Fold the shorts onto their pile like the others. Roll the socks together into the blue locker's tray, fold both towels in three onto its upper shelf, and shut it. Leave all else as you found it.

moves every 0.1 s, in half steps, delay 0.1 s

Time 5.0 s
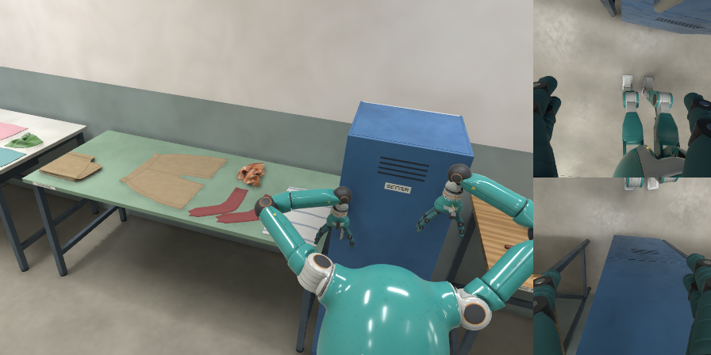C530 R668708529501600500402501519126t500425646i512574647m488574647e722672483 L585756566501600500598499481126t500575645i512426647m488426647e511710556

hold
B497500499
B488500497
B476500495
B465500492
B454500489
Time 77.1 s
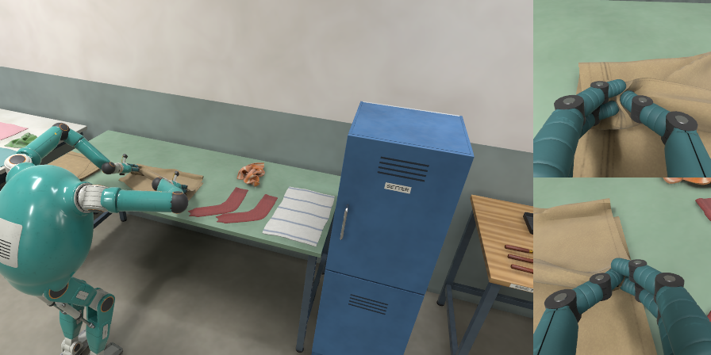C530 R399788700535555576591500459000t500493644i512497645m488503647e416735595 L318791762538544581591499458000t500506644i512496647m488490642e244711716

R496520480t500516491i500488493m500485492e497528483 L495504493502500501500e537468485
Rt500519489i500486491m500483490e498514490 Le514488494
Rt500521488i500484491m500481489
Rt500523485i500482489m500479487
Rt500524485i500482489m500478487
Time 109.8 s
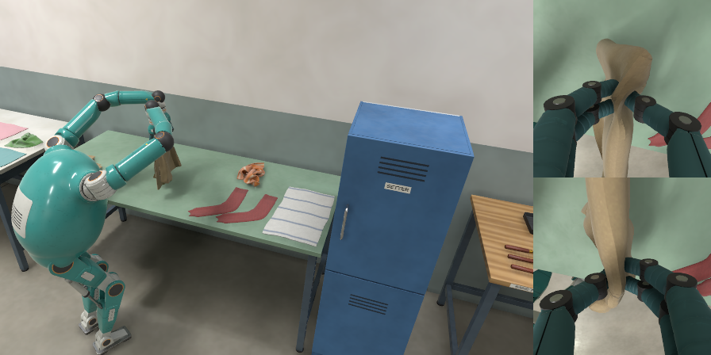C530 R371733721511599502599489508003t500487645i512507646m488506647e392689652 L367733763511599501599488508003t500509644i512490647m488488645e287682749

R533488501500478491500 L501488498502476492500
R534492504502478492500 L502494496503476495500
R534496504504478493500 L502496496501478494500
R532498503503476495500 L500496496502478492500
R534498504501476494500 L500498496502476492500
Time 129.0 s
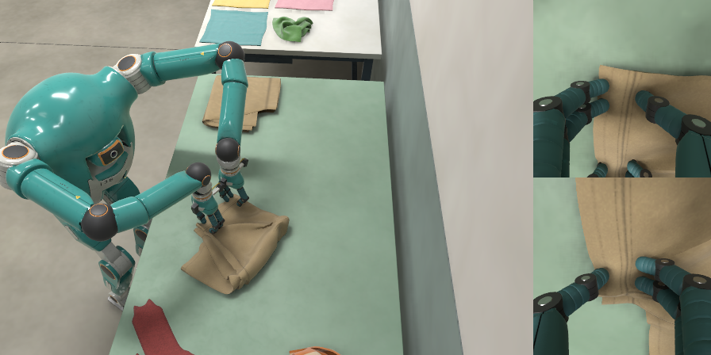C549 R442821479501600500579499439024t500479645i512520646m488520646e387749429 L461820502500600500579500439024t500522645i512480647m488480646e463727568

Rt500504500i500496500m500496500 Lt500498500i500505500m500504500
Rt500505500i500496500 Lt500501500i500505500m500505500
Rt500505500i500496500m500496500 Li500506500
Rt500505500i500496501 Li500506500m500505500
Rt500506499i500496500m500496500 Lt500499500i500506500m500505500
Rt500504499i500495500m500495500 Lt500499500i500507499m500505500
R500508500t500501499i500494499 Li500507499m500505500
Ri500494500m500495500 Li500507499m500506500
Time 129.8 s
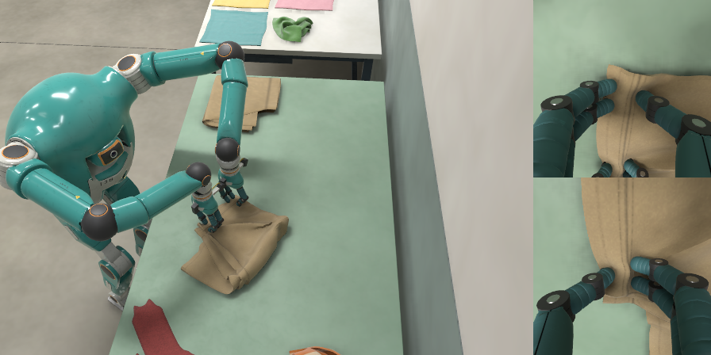C549 R442821479501600500579500439015t500484646i512516647m488516647e388749429 L461820502500600500579500439019t500523646i512488647m488485647e463727569

Ri500494500m500494500 Lm500506500
Rt500501500i500497500 Li500507499m500501499
Rt500501500i500499499m500493499 Lt500494498i500506498m500505498
Rm500493499 Lt500482493i500514493m500514494
Rt500506498i500494498m500494498 Lt500472487i500522488m500522490
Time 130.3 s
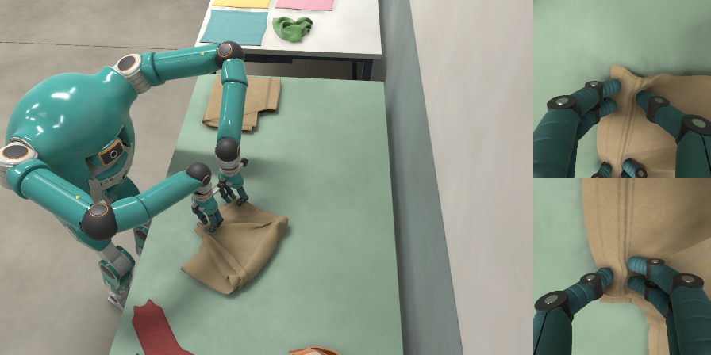C549 R442821479501600500579499439014t500482646i512514647m488512647e388749429 L461820502500600500579500439012t500521645i512492647m488490646e463727568

Rt500517493i500485495m500486494 Lt500471485i500523487m500522489
Rt500527486i500477490m500479489 Lt500475488i500518491
Rt500529484i500477489m500477488 Lm500515492
Rm500477488
Lt500477488
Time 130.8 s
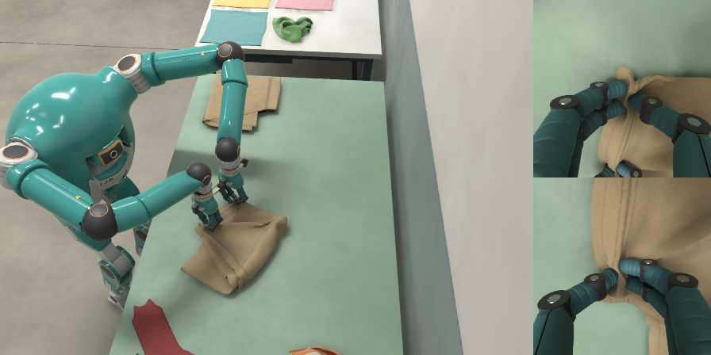C549 R442821479500600500579500439000t500489643i512505644m488506644e388749429 L461820501500600500579500439000t500514643i512498644m488497643e463727568

Rm500482491 Li500518491
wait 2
R501500498 L504500501
R503490497 L506492499
R504482495 L507486498
R504480495 L508480496t500477488
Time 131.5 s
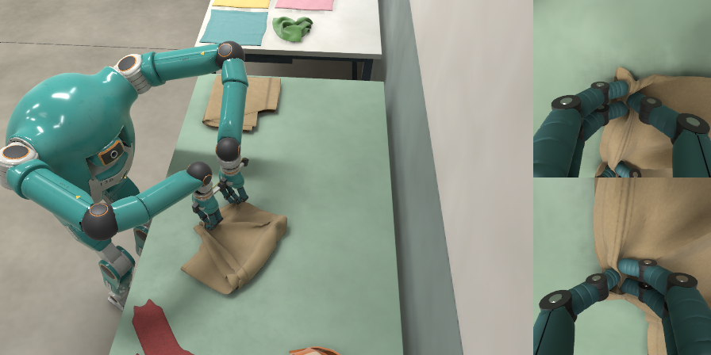C549 R442819478500600500579500439000t500489643i512505644m488505644e388747429 L462818501500600500579500439000t500513643i512498644m488499642e462727569

R504478495 L508478496i500518490m500514493
R505478497 L507478498
R505478497 L505480497e496482499
R505480497 L505480497e496484499
R504480495 L505480497
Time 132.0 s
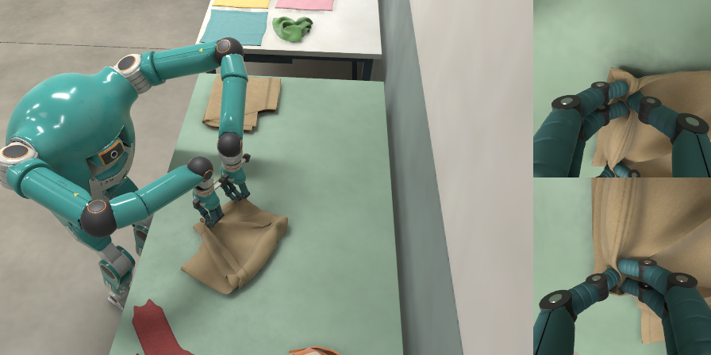C549 R444813477500600500579500439000t500489643i512504644m488505644e388745429 L463812500500600500579500439000t500513643i512498644m488500642e462723569

R504478495 L505478497t500477487
R505480497 L505480497
R505480497 L505480497
R504480498 L505480497
R503480497 L505480497
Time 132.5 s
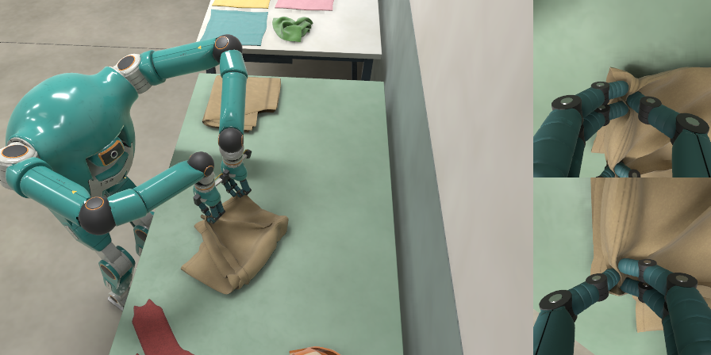C549 R445807476500600500579500439000t500489643i512504644m488505644e388741429 L465807499500600500579500439000t500513643i512498644m488500642e461721569

R504478495 L505478497
R505480497 L505480497
R503488500 L504488498
hold
hold
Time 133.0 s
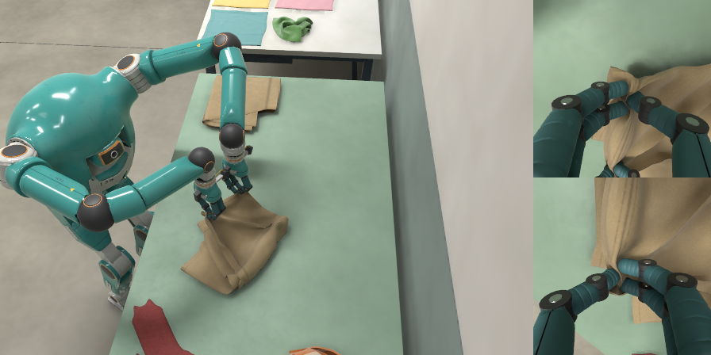C549 R446803476500600500579500439000t500489643i512504644m488505644e388739429 L466803498500600500579500439000t500513643i512498644m488500642e460720569

R495512503 L495512503
R491524505 L491524508
R488530506 L490530510
R488528508 L491530508
R489528507 L489530507
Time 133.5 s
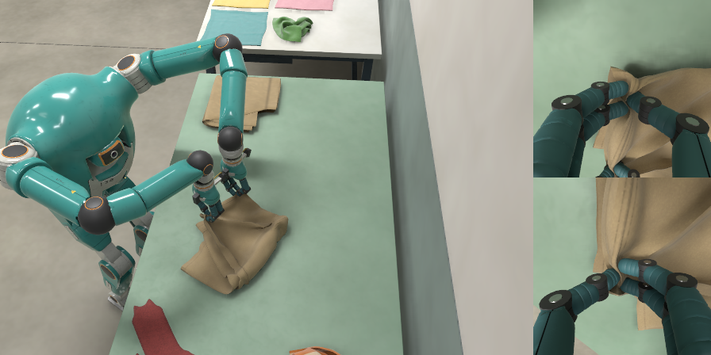C549 R444809477500600500579500439000t500490643i512505644m488505644e387742429 L463808500500600500579500439000t500513643i512498644m488500642e461722570

R487530507 L488530508
R487528507 L488528508
R489528507 L490528510
R489528507 L490528510
R488528506 L491528508
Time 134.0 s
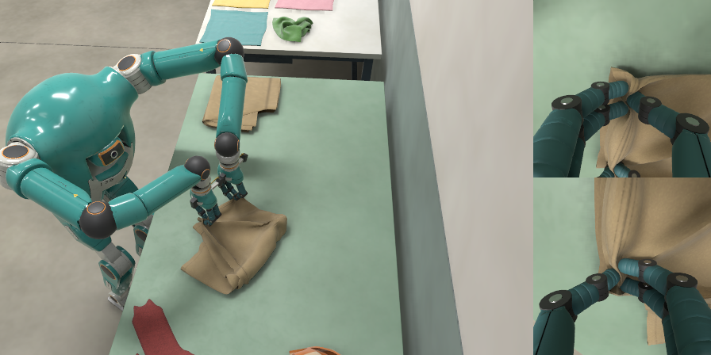C549 R441817479500600500579500439000t500490643i512505644m488505644e387746428 L460816502500600500579500439000t500513643i512498644m488500642e462725570

R492516504 L493516505e500498497
hold
hold
L502500501
hold
Rt500523486i500484492
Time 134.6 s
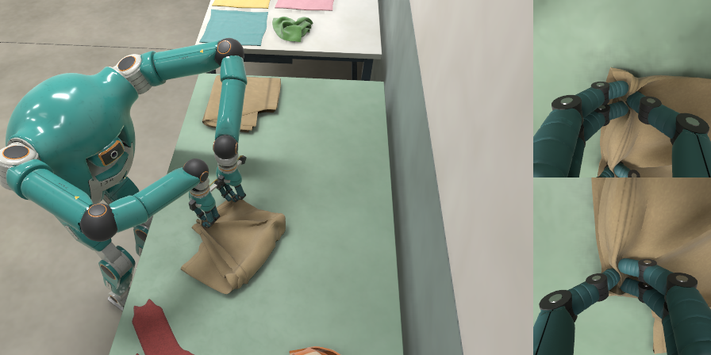C549 R440819480500600500579500439000t500489643i512505644m488505644e387748428 L459818503500600500579500439000t500513643i512498644m488500642e462725569

Rt500515492i500492496m500492496
Rt500498499i500508501m500508501
Rt500486502i500519503m500519503
Rt500483503i500521503m500520503
Rt500484502i500516502m500517501
Rt500494501i500507501m500507501
Rt500499500i500501500m500501500
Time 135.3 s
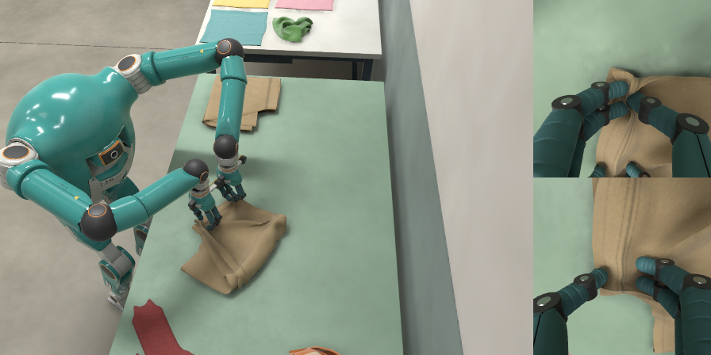C549 R440819480500600500579500439037t500472646i512526647m488527647e387748428 L460818503500600500579500439000t500513643i512498644m488500642e462725569

hold
Rt500504499i500497499m500497499
Rt500507498i500494499m500495499
Rt500507498m500495499
Rt500504499
Rt500501500
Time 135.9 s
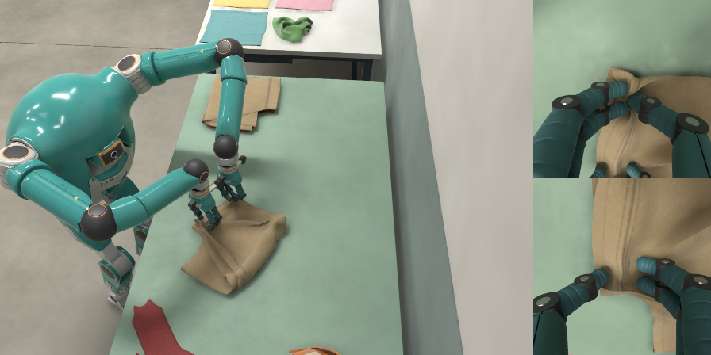C549 R440819480500600500579500439024t500480644i512520646m488521646e387748428 L460818503500600500579500439000t500513643i512498644m488500642e462725569

Rt500499501
R504494498
R507486495t500499501i500501501m500501501
R507482495
R507484495t500495501i500505501m500504501
R507484495e500484503
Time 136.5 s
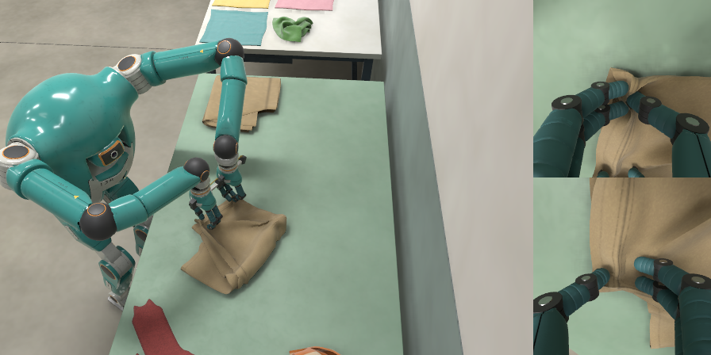C549 R441816479500600500579500439027t500478645i512521647m488522647e387746428 L460818503500600500579500439000t500513643i512498644m488500642e462725569

R507486495m500503500
R504490498
hold
hold
hold
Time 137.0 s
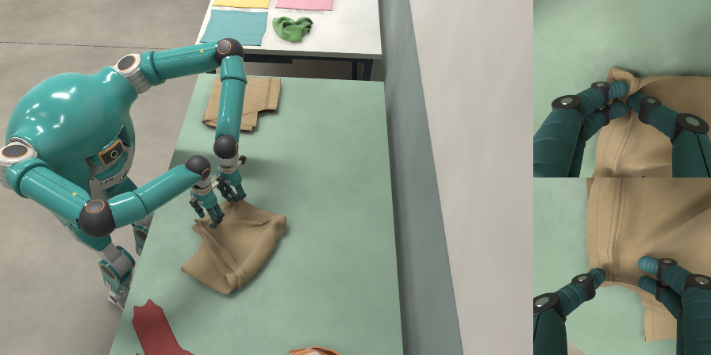C549 R442814478500600500579500439034t500474646i512525647m488525647e387744428 L460818503500600500579500439000t500513643i512498644m488500642e462725569

R503510500
R506520502
R507524503
R507522503
R503518503
R500512500
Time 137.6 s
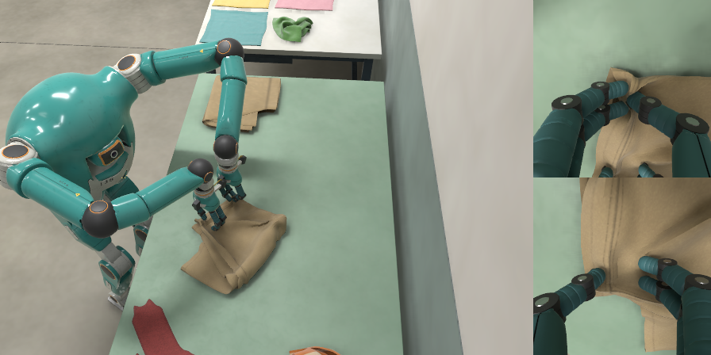C549 R443818479500600500579500439034t500474646i512525647m488525647e388747430 L460818503500600500579500439000t500513643i512498644m488500642e462725569

R500508500
R500508500
R500510500
R500510500
R500510500
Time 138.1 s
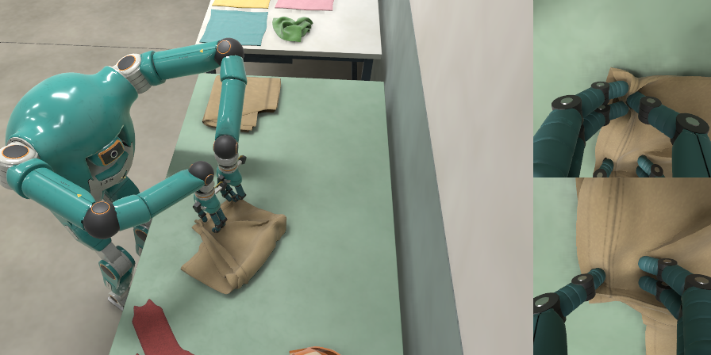C549 R443821479500600500579500439034t500474646i512525647m488525647e388748430 L460818503500600500579500439000t500513643i512498644m488500642e462725569

R500512500i500501500
hold
hold
Rt500505500i500497500m500496500
Ri500496500
Rt500505500i500496500m500496500
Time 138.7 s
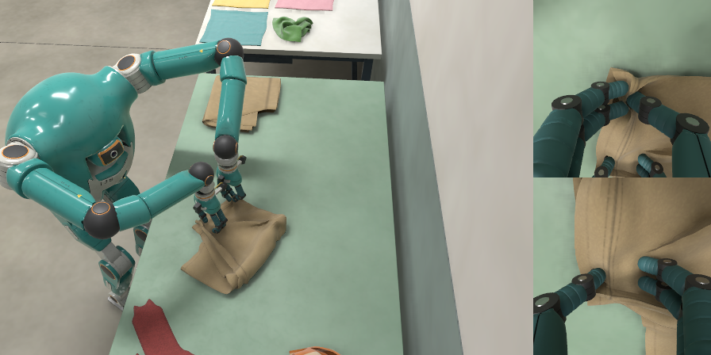C549 R444821479500600500579500439029t500476646i512523646m488523646e388749430 L460818503500600500579500439000t500513643i512498644m488500642e462725569

Rt500505500i500496501m500496501
Rt500506499i500496500m500496500
Rt500506500i500495500m500495500
Rt500506500i500494500m500495500
Rm500495500
Rt500500499i500495500m500495500
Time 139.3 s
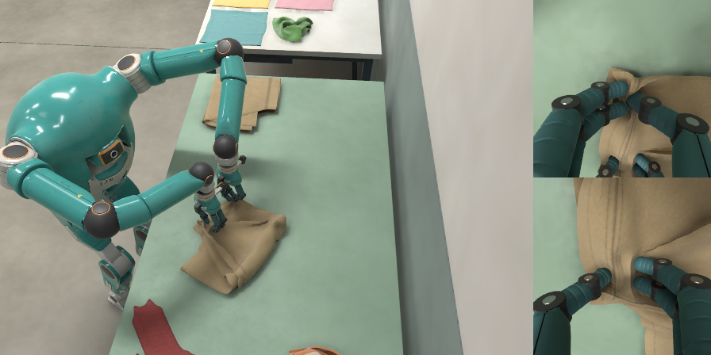C549 R443821479500600500579500439019t500481646i512518647m488517647e388749430 L459818503500600500579500439000t500513643i512498644m488500642e462725569

Ri500494500m500495500
Ri500494500m500495500
Ri500494500m500495500
Rt500500501i500494500m500494500
Ri500493499m500494499
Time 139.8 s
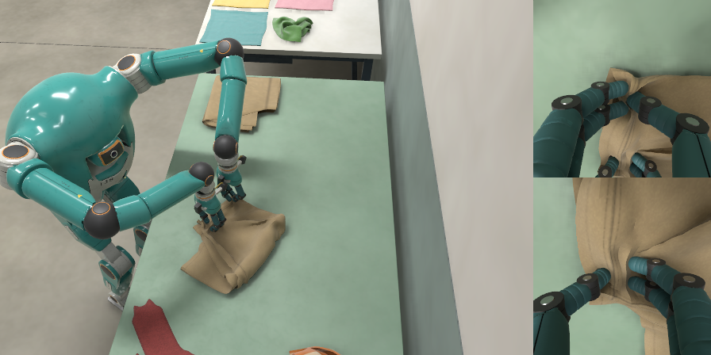C549 R444821479501600500579499439017t500479646i512514647m488512647e388749430 L460818503500600500579500439000t500513643i512498644m488500642e462725569

Ri500499499m500494499
Rt500500499m500494499
hold
Rm500494500
Rm500499499
Rt500511497i500492498m500491496
Rt500522491i500484493m500483491
Rt500529485i500478489m500477487
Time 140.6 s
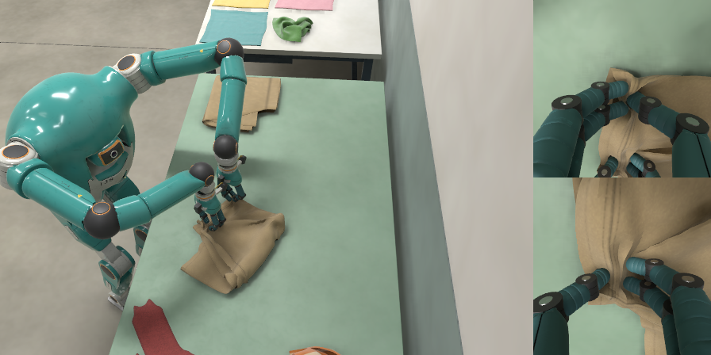C549 R444821479500600500579500439009t500482644i512510646m488506646e388749430 L460818503500600500579500439000t500513643i512498644m488500642e462725569

Rt500525487i500481490m500479488
Rt500523488m500479489
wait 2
R500496500 L501492498
R503486497 L505484497
R505480497 L508480496
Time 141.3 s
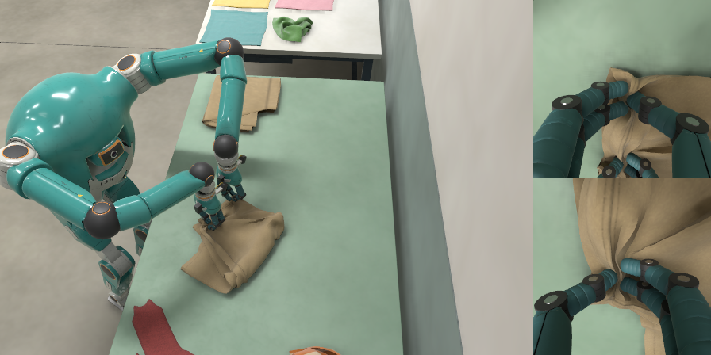C549 R444820479500600500579500439001t500487642i512506644m488504645e388748430 L460817503500600500579500439000t500513643i512498644m488500642e462724569

R505476497 L507480495
R505476497 L505480497
R505476497 L505480497
R505476497 L507480495
R507476495 L507480495
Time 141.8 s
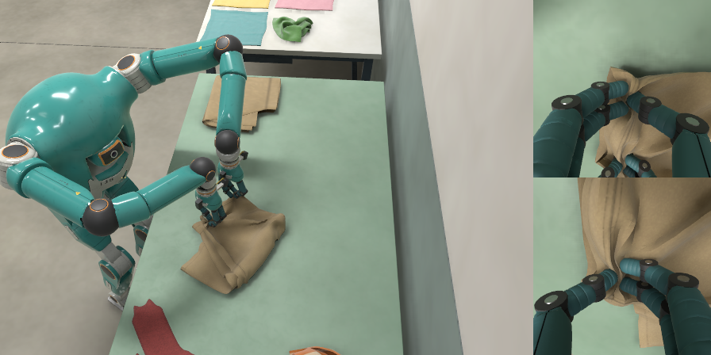C549 R446814478500600500579500439001t500487642i512506644m488504645e389745430 L462811501500600500579500439000t500513643i512498644m488500642e461722570

R507478495 L505480497
R505478497 L507480498
R504476498 L508480496
R505476497 L505480497
R505478497 L505480497
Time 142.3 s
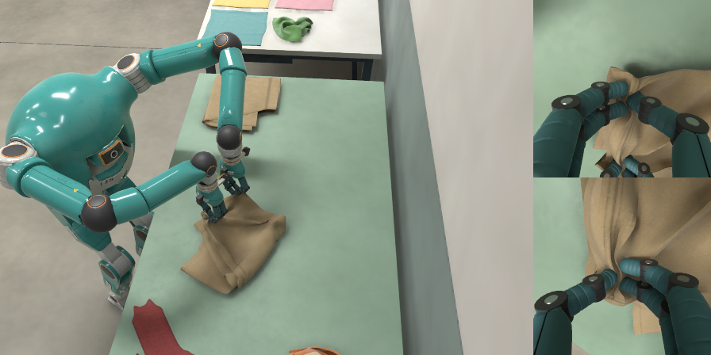C549 R447807476500600500579500439001t500487642i512506644m488504645e389742431 L463805500500600500579500439000t500513643i512498644m488500642e461720571

R505480497 L505480497
R504488498 L504488498
hold
hold
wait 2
R495508503 L495510503
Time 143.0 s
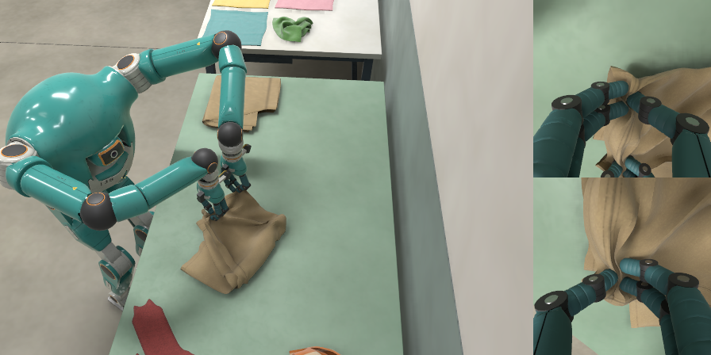C549 R448805476500600500579500439001t500487642i512506644m488504645e389740431 L464803500500600500579500439000t500513643i512498644m488500642e460719571

R489516507 L491522505
R487522507 L489526507
R488520506 L488524508
R488520506m500479488 L488524508
R488522506 L488526508
